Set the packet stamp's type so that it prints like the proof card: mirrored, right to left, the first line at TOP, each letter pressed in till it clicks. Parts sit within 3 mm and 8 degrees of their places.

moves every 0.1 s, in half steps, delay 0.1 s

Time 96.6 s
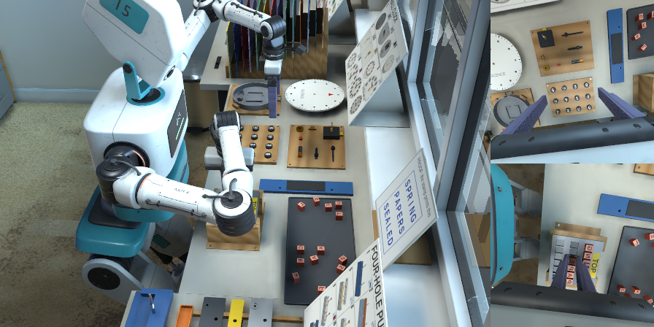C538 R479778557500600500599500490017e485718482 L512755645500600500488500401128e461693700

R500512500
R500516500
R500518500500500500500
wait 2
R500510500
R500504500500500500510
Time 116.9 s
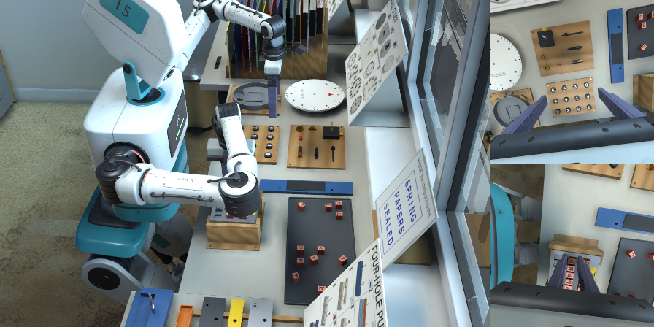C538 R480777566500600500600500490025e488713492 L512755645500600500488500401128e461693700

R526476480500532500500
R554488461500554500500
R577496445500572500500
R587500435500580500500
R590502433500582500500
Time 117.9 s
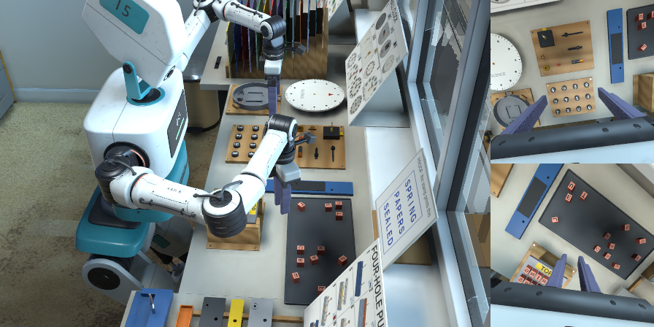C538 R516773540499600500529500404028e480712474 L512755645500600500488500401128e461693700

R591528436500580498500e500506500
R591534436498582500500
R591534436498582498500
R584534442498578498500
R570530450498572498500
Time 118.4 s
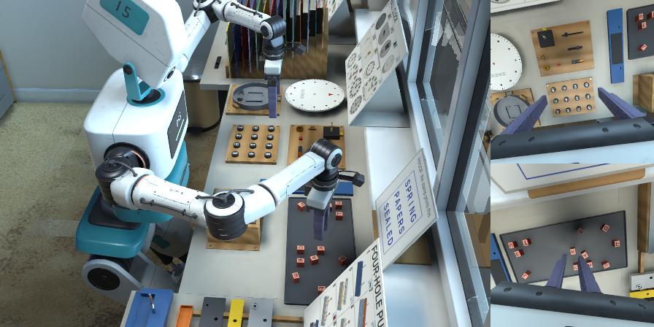C538 R540780522499600501453500412028e481715476 L512755645500600500488500401128e461694700

R551522467498554498500
R532516482498534498500
R516520493
R504524499500504498500
R500516500
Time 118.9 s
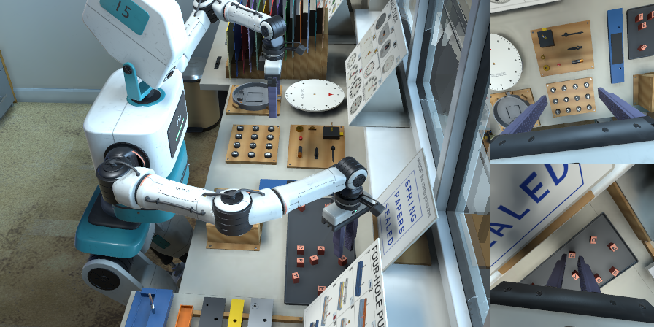C538 R552787513499600500420500440028e484718481 L512755645500600500488500401128e461694700

R500506500
hold
R500500502
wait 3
R500498502
hold
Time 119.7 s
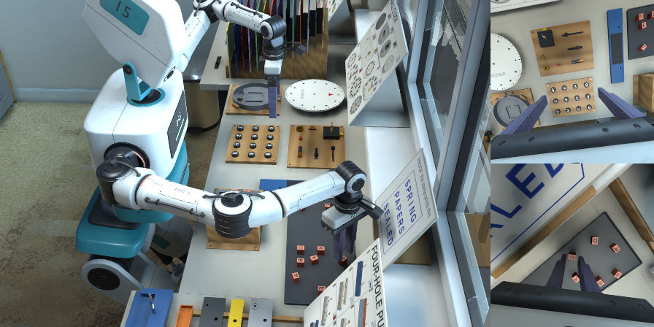C538 R552789513500600500420500440028e484719481 L512755645500600500488500401128e461694700

hold
hold
R500510498
R502520498
R502524498
R500524500
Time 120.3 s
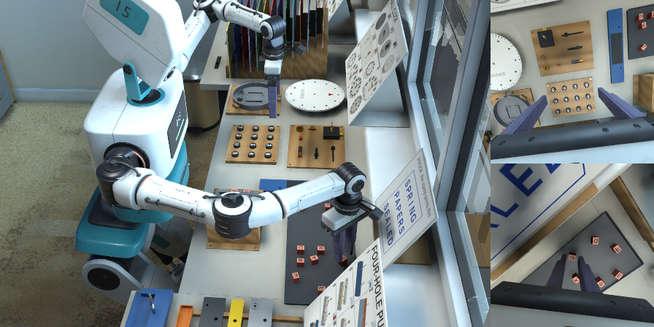C538 R552791513500600500420500440028e484720481 L512755645500600500488500401128e461694700

R500518500
R500510500
R500504500
hold
R500500500500500500472
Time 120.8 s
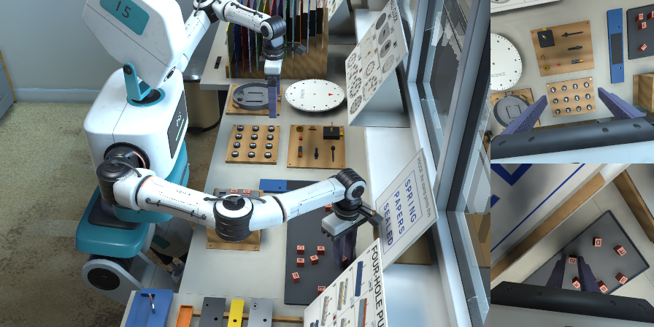C538 R552795513500600500420500440028e484722481 L512755645500600500488500401128e461694700

R500500500
hold
hold
hold
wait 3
R500488500
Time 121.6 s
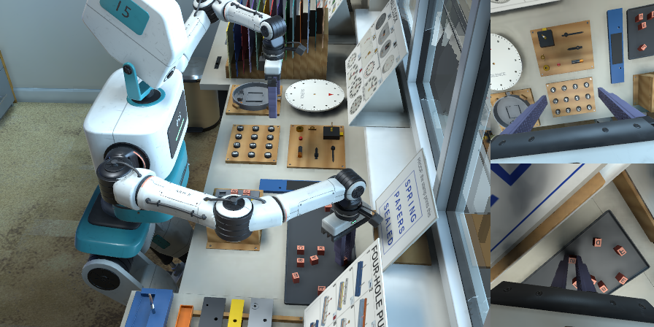C538 R552795513500600500420500440017e484722481 L512755645500600500488500401128e461694700

R500476500
R500462500
R498456502500498500500
R485458505500484500500
R468464510500468500500
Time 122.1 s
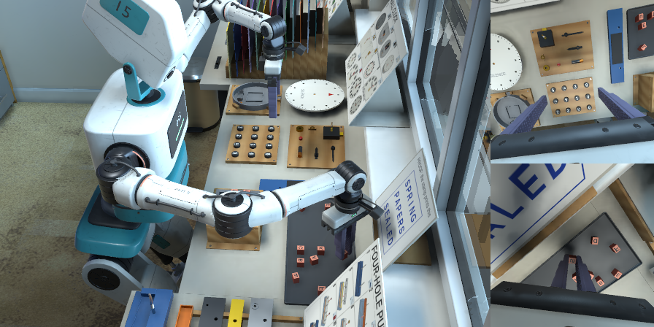C538 R552787513500600500420500440017e484718481 L512755645500600500488500401128e461694700

R439462521500446502500
R413456530500428502500
R398456536500420502500
R393458537500418502500
R393464539500418502500
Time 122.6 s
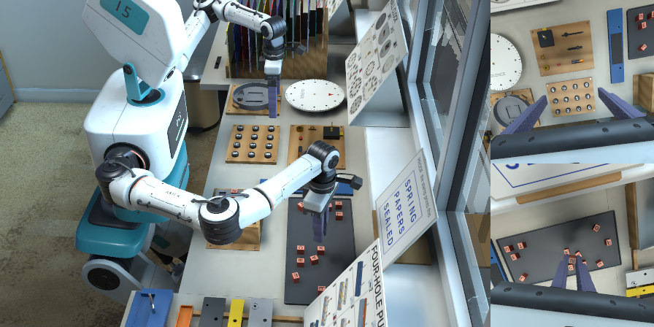C538 R534776519501600500462500407017e477713470 L512755645500600500488500401128e461694700

R393470539499418504500e477480473
R391478539501418504500e481484480
R391486537501418504500
R391494537499416504500
R393498539500416502500
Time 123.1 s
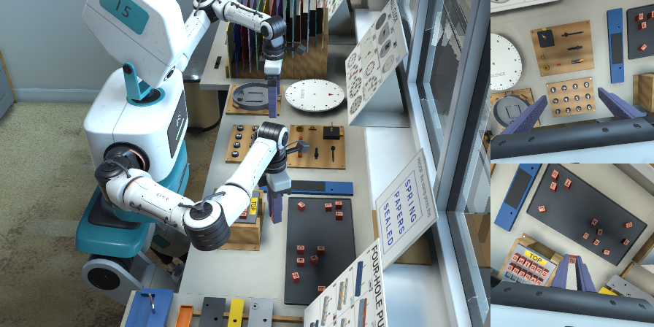C538 R505769530501600500538500408017e471709463 L512755645500600500488500401128e461693700

R393502541502418502500
R393502539501418504500
R404500535499420504500
R417502531500426502500
R441510523502444502500
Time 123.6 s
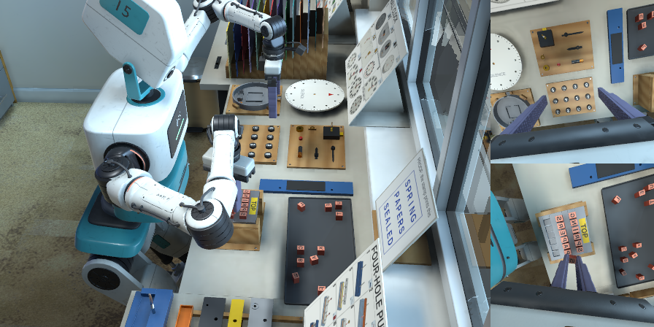C538 R477768540501600500592499461017e473709466 L512755645500600500488500401128e461693700

R465518514502464502500
R483522505500484502500
R493524503500496502500
R500520502e500506498
R500514500
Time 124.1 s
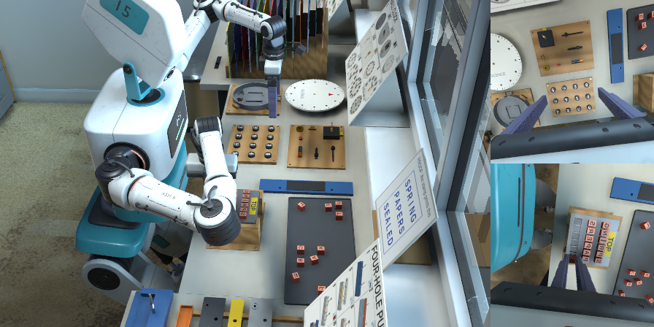C538 R468773543500600500599500490017e477712469 L512755645500600500488500401128e461693700

R500508500
hold
hold
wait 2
R502504498
R502508498
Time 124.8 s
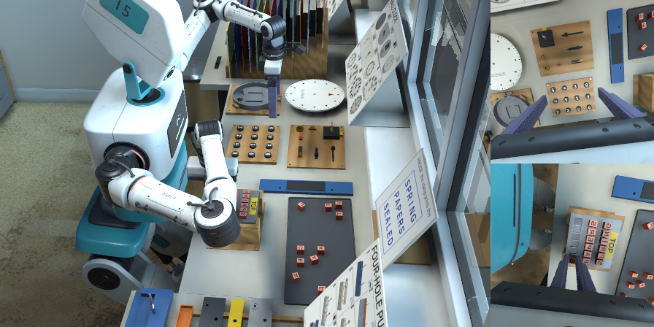C538 R468775543500600500599500490018e476713469 L512755645500600500488500401128e461693700

R500508500
R500508500
R500510500
R500510500
R500510500
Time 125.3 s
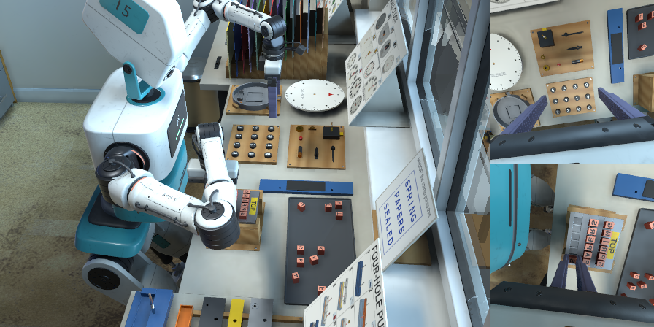C538 R468777543500600500599500490018e476714469 L512755645500600500488500401128e461693700

R500510500
R500514500
R500516500
hold
hold
R500508500
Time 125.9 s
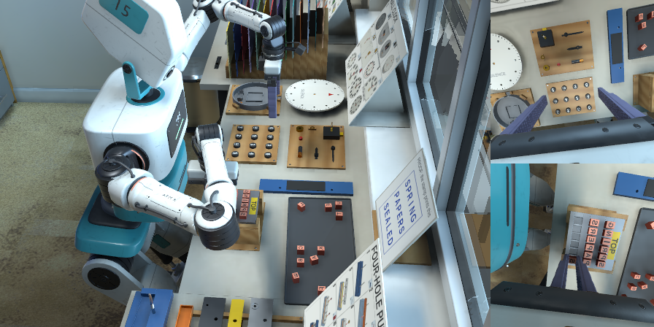C538 R468778543500600500599500490018e476715469 L512755645500600500488500401128e461693700

R500502500500500500510
R500502500500500500507
hold
hold
R500496500
R500480500
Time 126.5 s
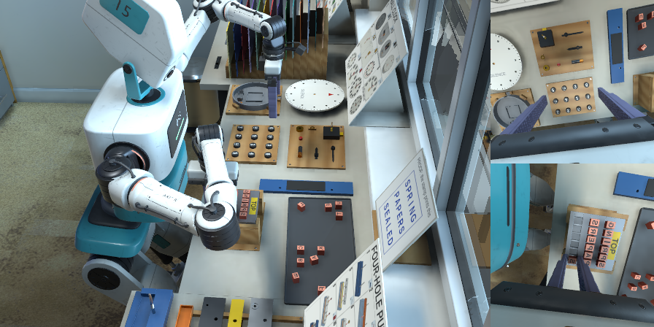C538 R468778543500600500599500490025e477715469 L512755645500600500488500401128e461693700

R502466498500498500503
R512468490500484500500
R526476478500466500500
R550488459500444500500
R570498442500426500500
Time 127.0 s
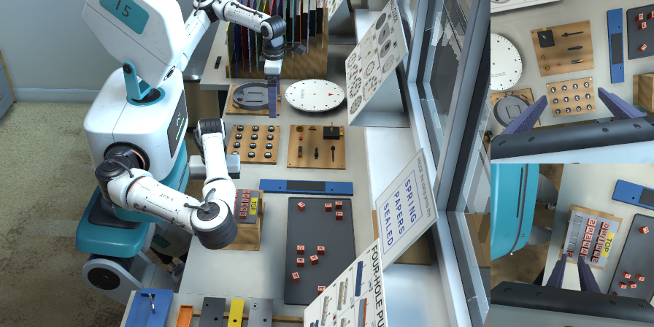C538 R471772541500600500600500502028e474712466 L512755645500600500488500401128e461693700

R580504432500418500500
R585504428498414500500e459516458
R587512427498414498500e465512469
R587520427498414498500e474518477
R589530427498414498500e481518484
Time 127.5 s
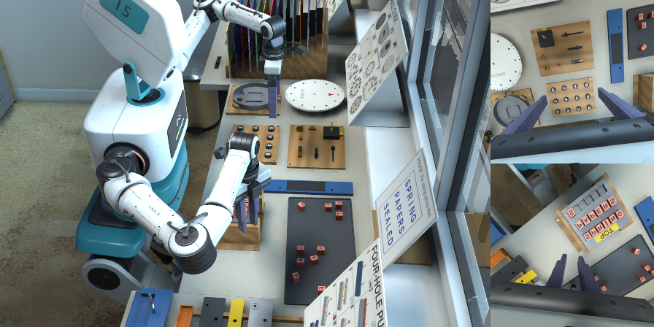C538 R492772523499600501571500570028e463718454 L512755645500600500488500401128e461693700

R589540425498412498500e486516489
R584544430498412498500
R575542439498416498500
R557534454498432498500
R538524472498454498500
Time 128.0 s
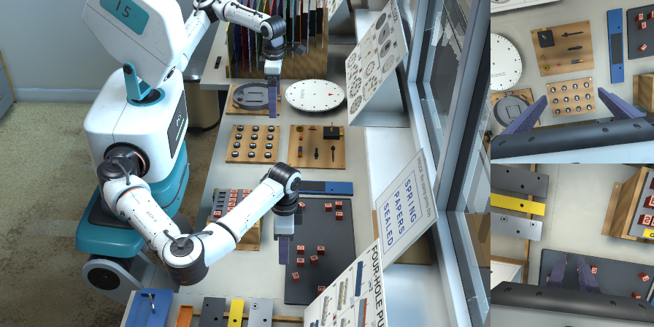C538 R516783502499600501492499600028e460723452 L512755645500600500488500401128e461693700

R521520488498476498500
R507524495
R502520500
hold
hold
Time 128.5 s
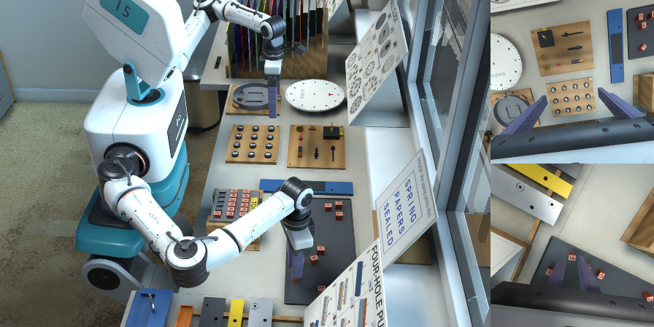C538 R520789499499600500477500597028e461725453 L512755645500600500488500401128e461693700

R500500500
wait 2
R498508500
R498518498
R498524498
R500524500
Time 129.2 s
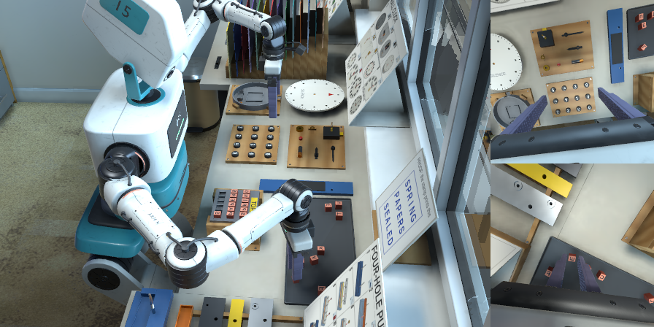C538 R519791499500600500477500597028e461726453 L512755645500600500488500401128e461693700

R500518500
R500510500
R500506500
hold
hold
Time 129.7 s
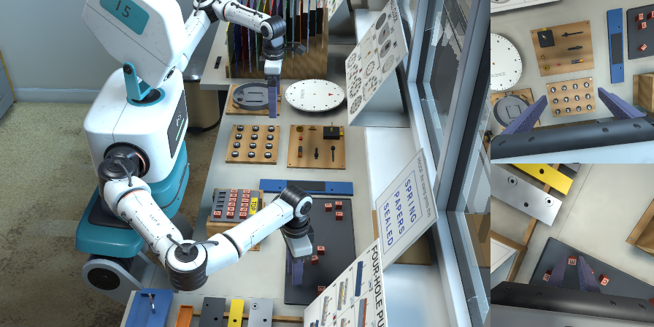C538 R519795499500600500477500597028e460727453 L512755645500600500488500401128e461693700

R500498500500500500472
hold
hold
hold
hold
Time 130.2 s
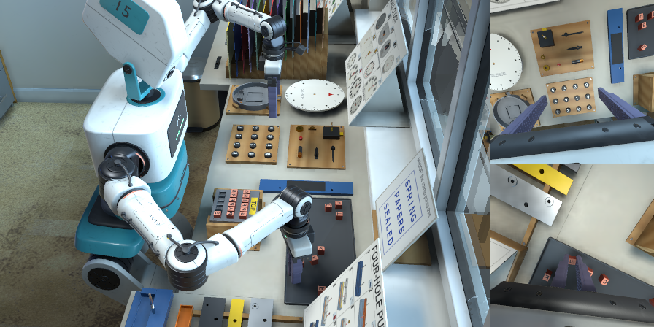C538 R519795499500600500477500597017e460727453 L512755645500600500488500401128e461693700

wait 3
R500490500
R500476500
R500462500
R498454502500502500500
R490456512500516500500
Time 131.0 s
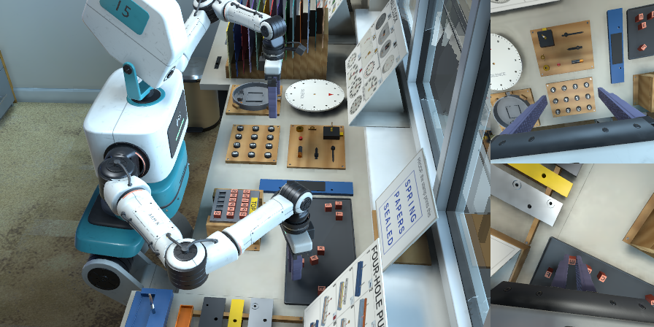C538 R519790499500600500477500597017e460726453 L512755645500600500488500401128e461693700

R475460526500532500500
R450454550500556500500
R428444570500578500500e506474503
R416444580502586502500e511464508 Le500498500
R414454581502586502500e514444513
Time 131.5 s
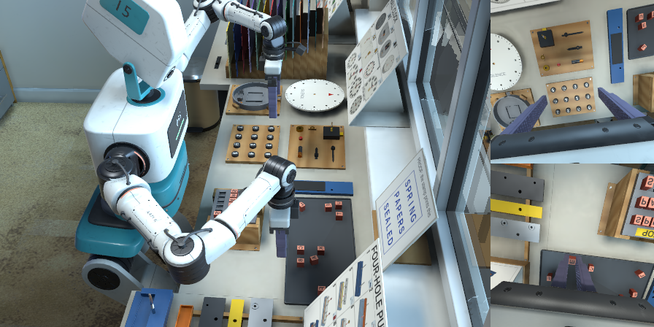C538 R509777509501600499518500598017e461721453 L512755645500600500488500401128e461693700

R414468581502584502500e518434522
R415476584502584502500e525440529
R413488583504586503500e531454538
R415498582504586503500e537462550
R421500577502584502500
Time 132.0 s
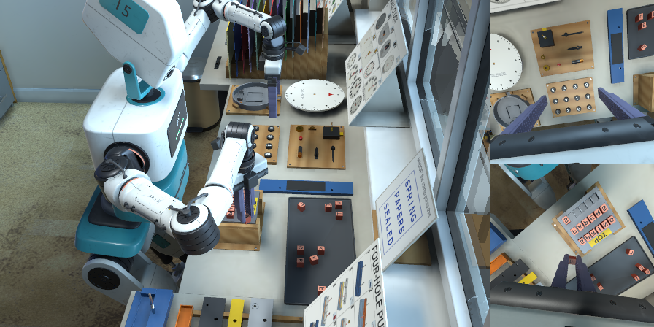C538 R486768532501600499583500555017e467706459 L512755645500600500488500401128e461693700

R428500570502582502500
R445508555502568500500
R463516536502544500500
R480522519502524500500
R495524507
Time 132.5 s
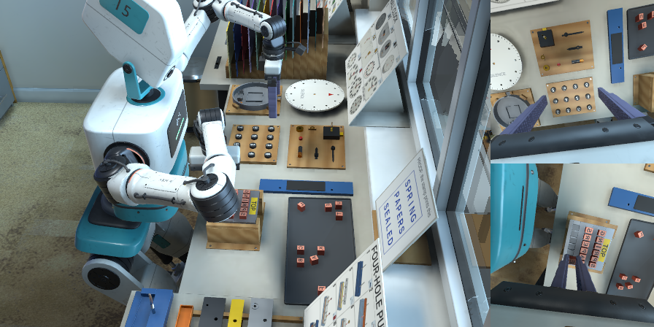C538 R469770548501600499600499494017e477698474 L512755645500600500488500401128e461693700

R500522502
R500516500
R500510500
hold
hold
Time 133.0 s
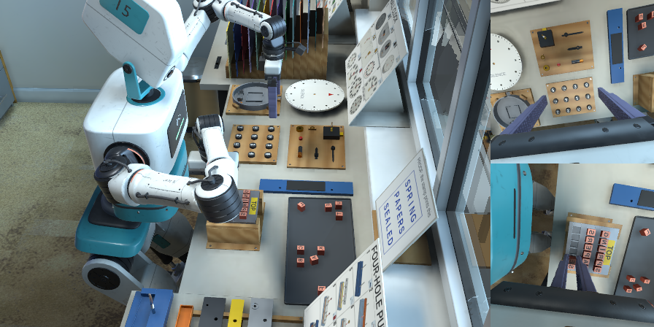C538 R469775548500600500599500490017e478701474 L512755645500600500488500401128e461693700

hold
hold
hold
R500500498
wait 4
R500504502
R500508502
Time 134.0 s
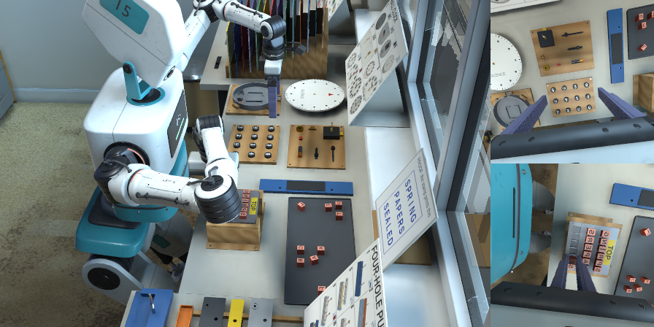C538 R469775548500600500599499490018e478701474 L512755645500600500488500401128e461693700

R500510500
R500510500
R500510500
R500508500
R500508500
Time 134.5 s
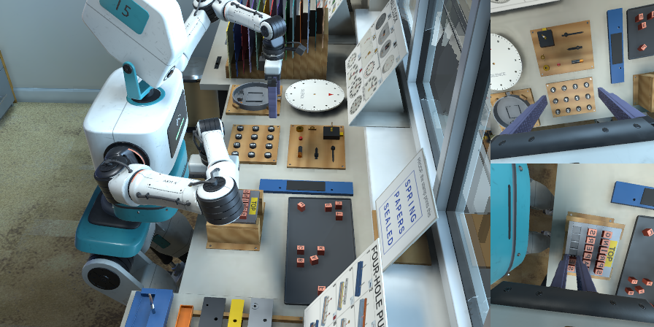C538 R469778548500600500599500490018e478702475 L512755645500600500488500401128e461693700

R500510500
R500514500
R500516500
R500516500
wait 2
R500510500
R500504500502500500510
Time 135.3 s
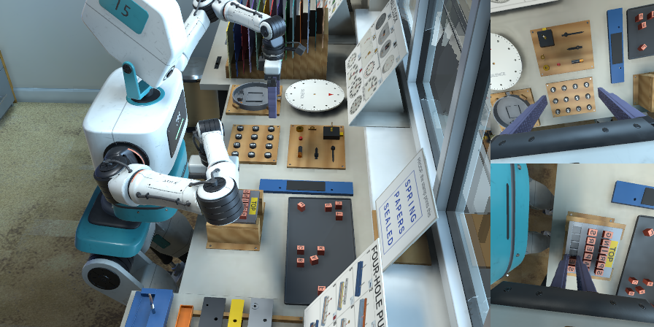C538 R469778548500600499599499490018e479703475 L512755645500600500488500401128e461693700

R500502500502500500507
hold
R500502500500500500500
hold
hold
hold
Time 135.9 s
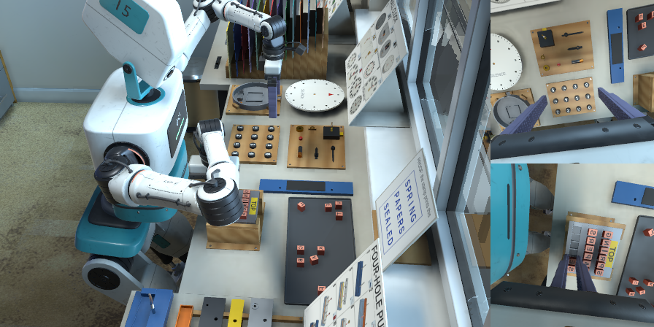C538 R469778548500600500599500490018e478703474 L512755645500600500488500401128e461693700

hold
R500498502
R500482502e496482499
R502466498500502500500
R511466494500514500500
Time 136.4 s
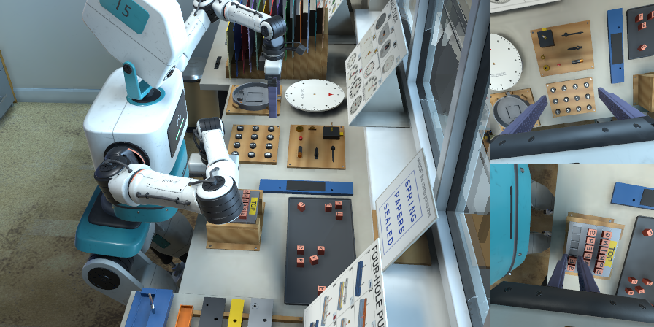C538 R469776549500600500599500490025e478701475 L512755645500600500488500401128e461693700

R521476488500532500500
R541488479500554500500
R559496468500572500500
R570500462500582500500
R572500463500584500500e478498474
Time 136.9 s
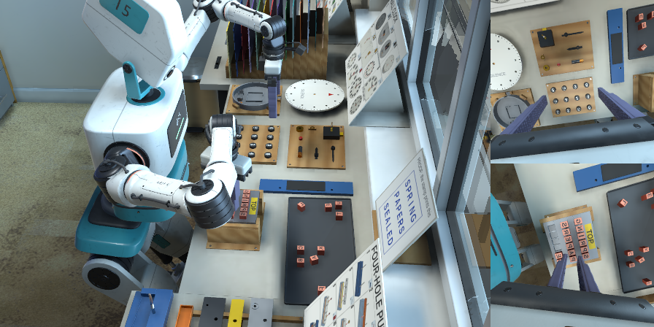C538 R479771543500600500584500446025e474699469 L512755645500600500488500401128e461693700

R572500463500582500500e481496480
R572500463498582498500e486498485
R572500461498582498500e490498490
R572500463500582500500
R572506463500582500500
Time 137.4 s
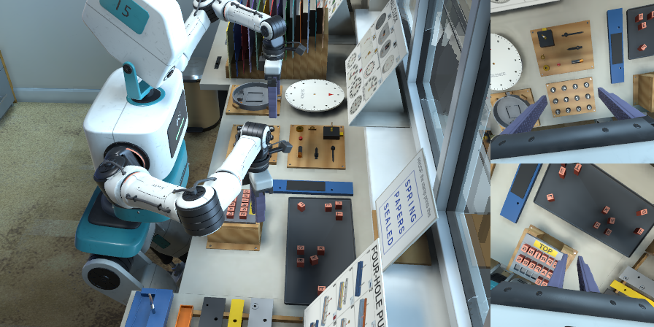C538 R499771532500600500521500402025e469699464 L512755645500600500488500401128e461693700

R572512461498582498500
R572520463498582498500
R572526463500582498500
R572534463498582500500
R570538462498582500500e515508515
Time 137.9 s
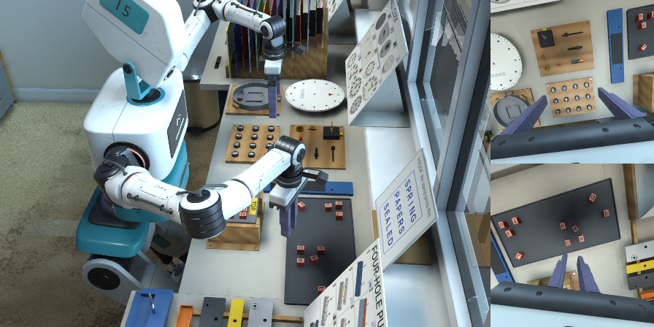C538 R519776522499600501445500416025e470702464 L512755645500600500488500401128e461693700

R563540467500580498500
R554536471500576498500
R540526481498556498500
R525518488498534498500
R511520494500516498500
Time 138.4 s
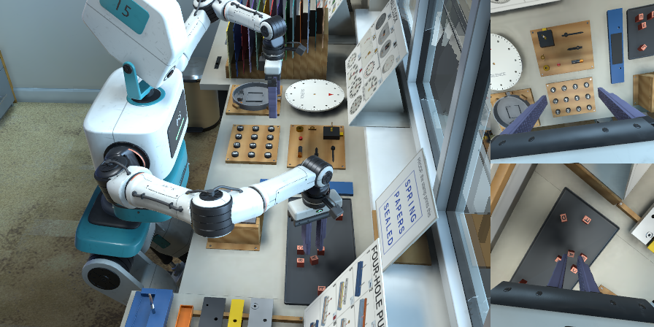C538 R533785514500600500406500467025e475705468 L512755645500600500488500401128e461693700

R502524498
R500516500
hold
R500500500
hold
R500502500
R500508502
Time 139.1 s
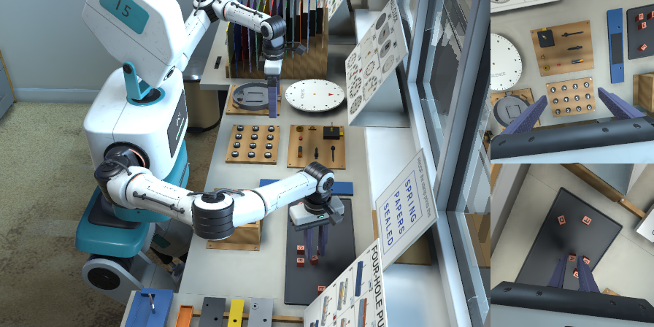C538 R534789513500600500404500471025e475707468 L512755645500600500488500401128e461693700

R500516502
R500522500
R500524500
R500518500
R500510500
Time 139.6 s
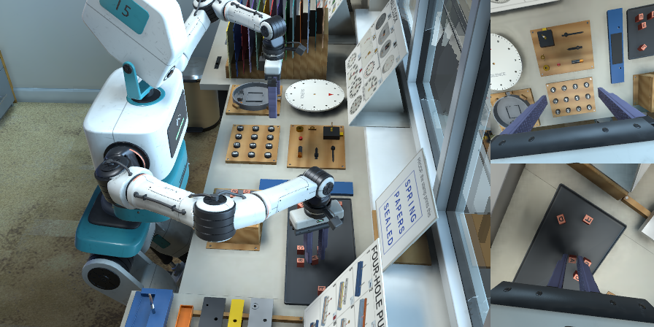C538 R534793514500600500404500471025e476709468 L512755645500600500488500401128e461693700

hold
hold
R500500500500500500475
hold
hold
hold
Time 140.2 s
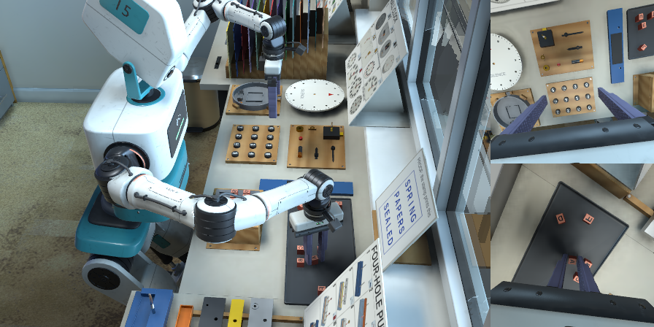C538 R534795514500600500404500471023e476710468 L512755645500600500488500401128e461693700

hold
hold
R500488500
R500476500
R500462500
R498456502500498500500
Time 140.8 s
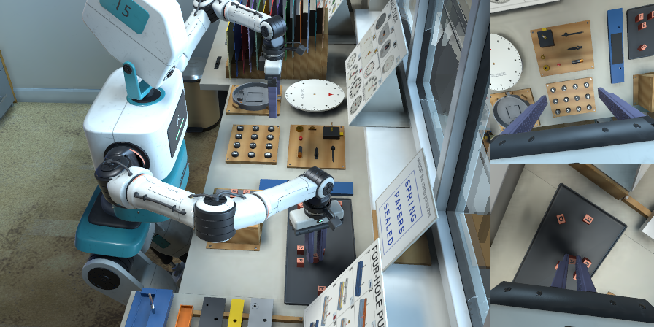C538 R534792514500600500404500471017e476709468 L512755645500600500488500401128e461693700

R491458506500486502500
R479462512498468502500
R459460525500446500500
R441454534500426500500
R431454540500418500500e484476489
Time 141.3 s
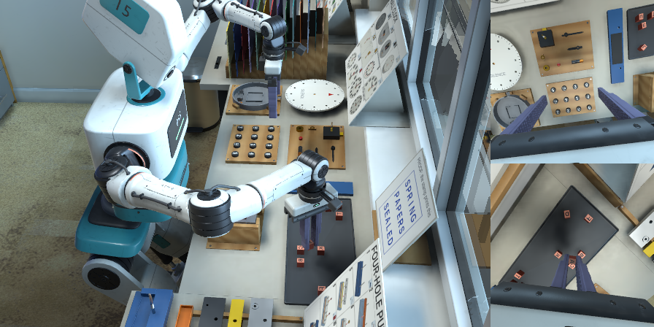C538 R529781517500600500414500449017e473704467 L512755645500600500488500401128e461693700

R429458544500418502500e487476493
R429464544500418502500e491482496
R429472542500418502500e494488499
R429480542502418502500e498492502
R427488543502416502500e503496507
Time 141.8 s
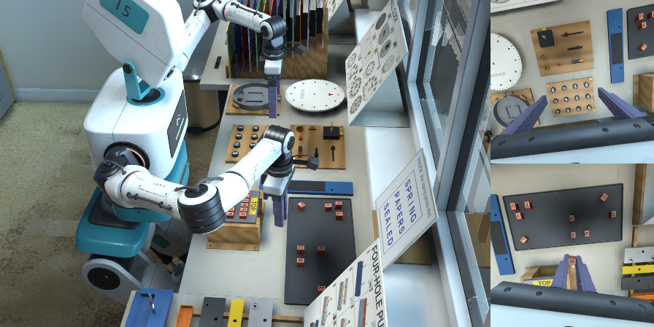C538 R510770528501600499476500403017e470698465 L512755645500600500488500401128e461693700

R429496544500416502500e507498507
R429500544500418502500e512498514
R429500544500418502500
R427500543500418502500
R429500542502418502500
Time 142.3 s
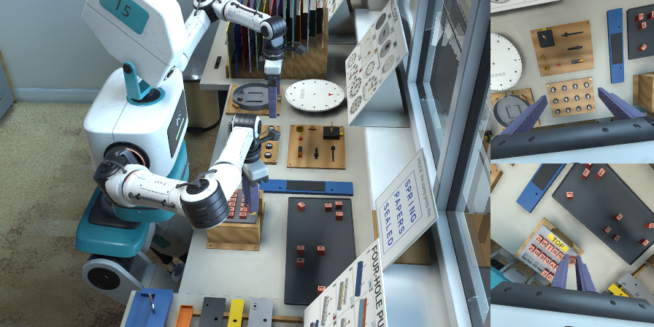C538 R490769540501600499552499415017e472697468 L512755645500600500488500401128e461693700

R431502542502418502500
R436502539500420502500
R445502532500426500500e520496534
R461508523502446500500
R477516514502466502500
